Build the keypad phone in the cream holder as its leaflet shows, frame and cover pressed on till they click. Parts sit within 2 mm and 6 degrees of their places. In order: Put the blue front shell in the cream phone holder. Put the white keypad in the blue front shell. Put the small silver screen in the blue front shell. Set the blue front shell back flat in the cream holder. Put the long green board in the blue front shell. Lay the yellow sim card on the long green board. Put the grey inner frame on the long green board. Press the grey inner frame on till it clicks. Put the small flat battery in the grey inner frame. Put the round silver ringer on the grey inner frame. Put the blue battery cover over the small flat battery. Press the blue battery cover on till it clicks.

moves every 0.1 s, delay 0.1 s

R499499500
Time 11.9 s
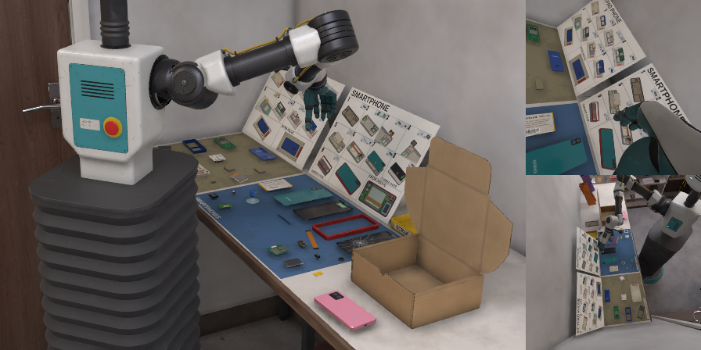C522 R537671787500600500532500595096t515488623i521606624m504606625r487607622l472604602e538590689

Rm500498500
Ri498500500m500481499r500489501l500498501
R498498500i496500500m500456485r500458494l502476507
Ri495500500m502444462r502436467l506446496
Ri496500500m502457456r503447447l507438468
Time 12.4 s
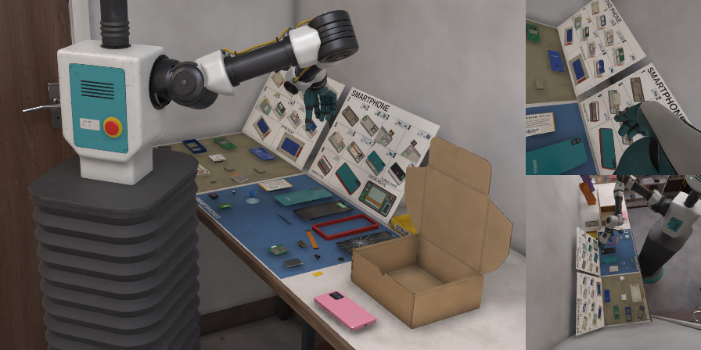C522 R537671787500600500532500595081t515488623i518606624m504563611r488565615l474579609e538590689

Rm502480467r502475452l504460454
Rl502486464
Rm500498493
Rt500501501i500498501m500500495r500500497l501501493
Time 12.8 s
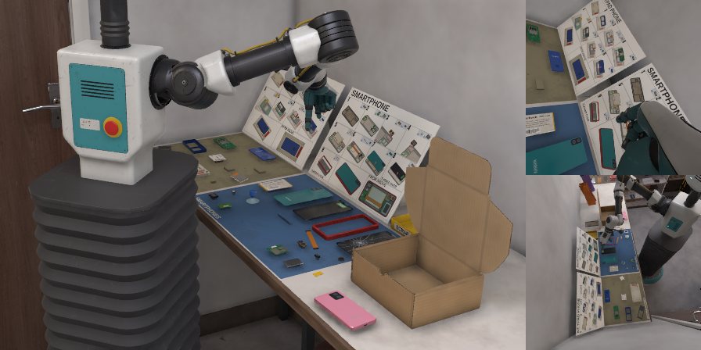C522 R537671787500600500532500595071t515488623i515605624m506543577r490540567l478538564e538590689

Rt500512502i500484500
R499497500t500511501r500500499
Rt500514501
Ri500493492
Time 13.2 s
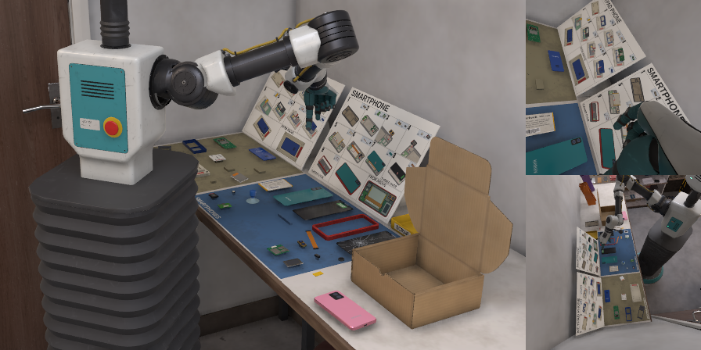C522 R537671787500600500532500595050t515501627i516589624m506544574r490540566l479539559e538590689

hold
Rt500501497i500496492
Rt500504493i500496492
Rt500507490
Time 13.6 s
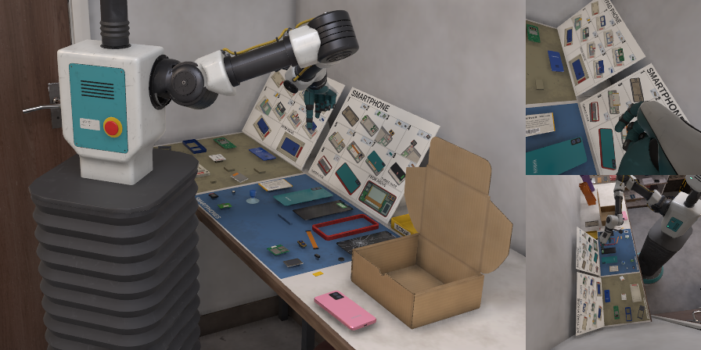C522 R537671787500600500532500595043t516505623i516583615m506544574r490540566l479539559e538590689

Rt500504493
R498498501t500504492
R497497501t500503497i500498499
Rt500506500i501494499m500500498r500500499l500500499
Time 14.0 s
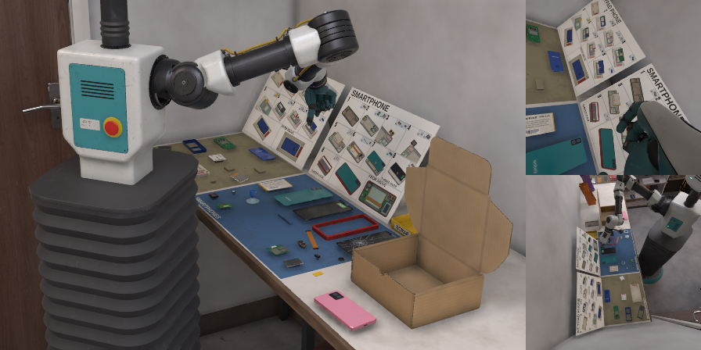C522 R537671787500600500532500595035t516512613i516580611m506544574r490540566l479539559e538590689

Rt500501497i499500500m501500500r500500501l500499500
Rm500500501
Ri499504501r500500501l500500501
Ri500502500
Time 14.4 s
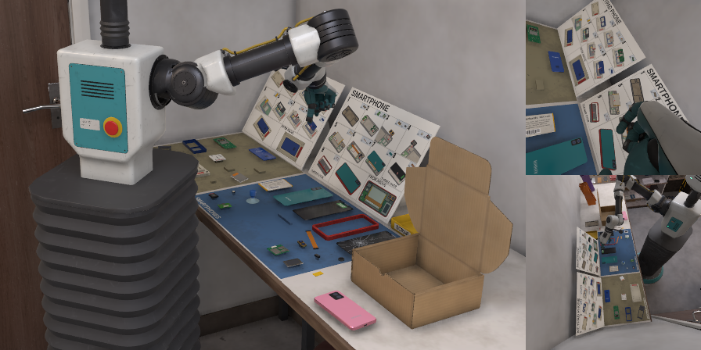C522 R537671787500600500532500595033t516513610i515580611m506543574r490540566l478539560e538589689

B501505500
B502514501
B503524501
B505532502
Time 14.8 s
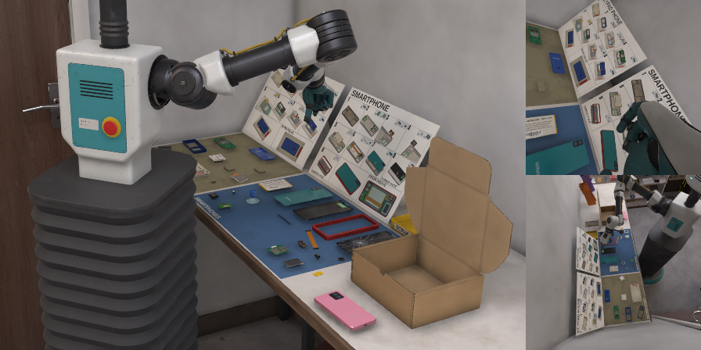C522 R533671789499600500531500595034t516513610i515581611m506544575r490540566l478539560e533589692

B506540502
B507548503
B508554503
B509561503
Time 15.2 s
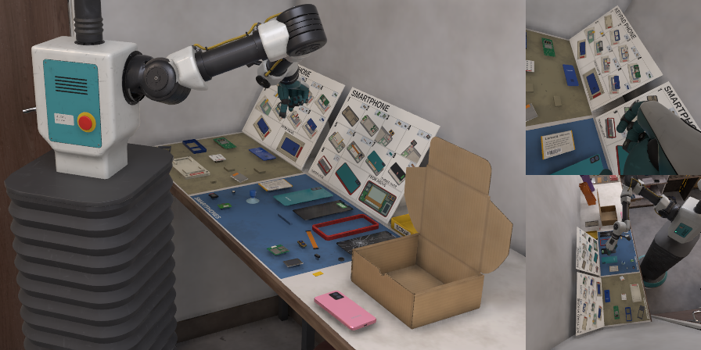C522 R513671799500600500531500595034t516513610i515581611m506544575r490540566l478539560e515589702

B509564503
B510568504
B510569504
B510571504
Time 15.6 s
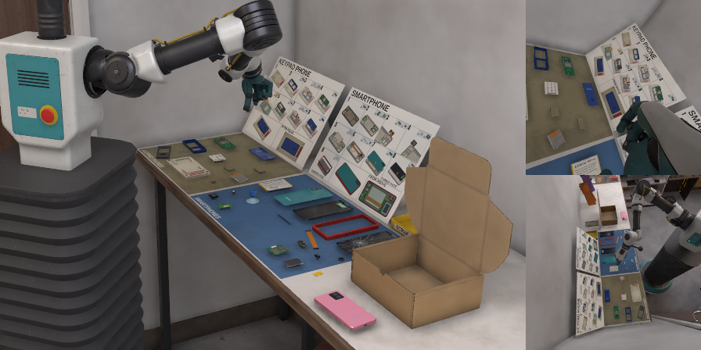C522 R483670815500600500530500596034t516513610i515581611m506544575r490540566l478539560e490589716

B510570504
B510568504
B509565504
B508560503
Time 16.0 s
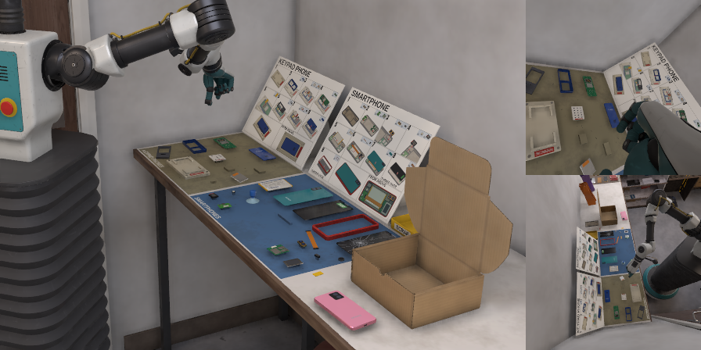C522 R459670827500600500528500596034t516513610i515581611m506544575r490540566l478539560e463590730

B508555503
B507549503
B506541502
B504532502
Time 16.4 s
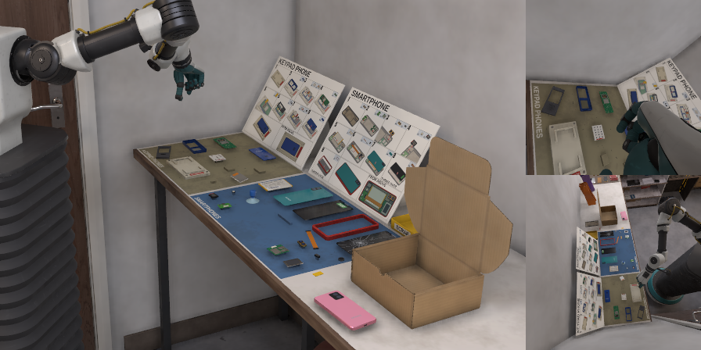C522 R438670837500600500528500596034t516513610i515581611m506544575r490540566l478539560e444590739

B503524501
B502515501
hold
hold
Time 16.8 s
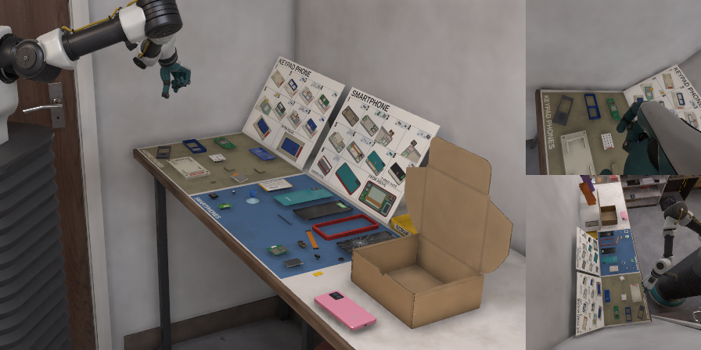C522 R432670840500600500527500596034t516513610i515581611m506544575r490540566l478539560e438590742

hold
hold
hold
hold
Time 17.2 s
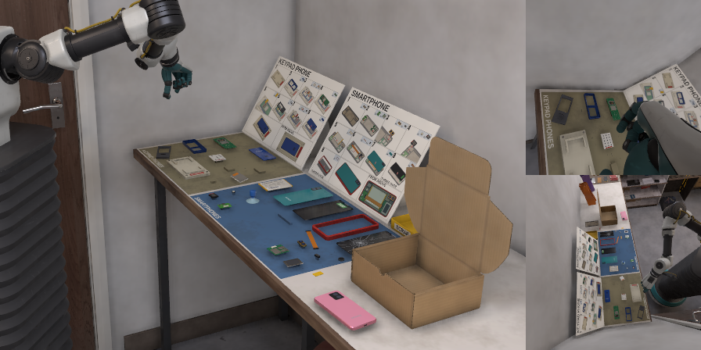C522 R433671840500600500528500596034t516513610i515581611m506544575r490540566l478539560e438589743

hold
hold
hold
R499498500
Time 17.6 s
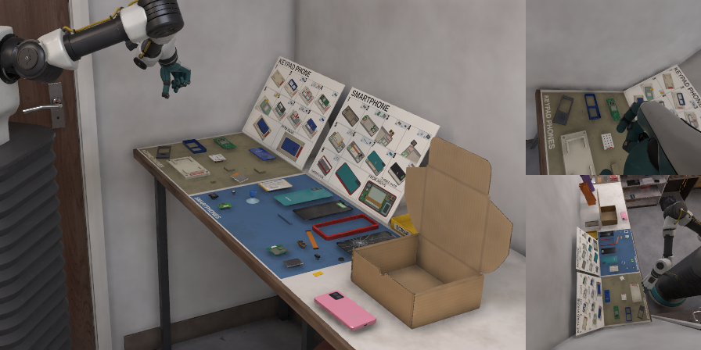C522 R432671840500600500527500596034t516513610i515581611m506544575r490540566l478539560e438589743

R498497500
R498496500
hold
hold
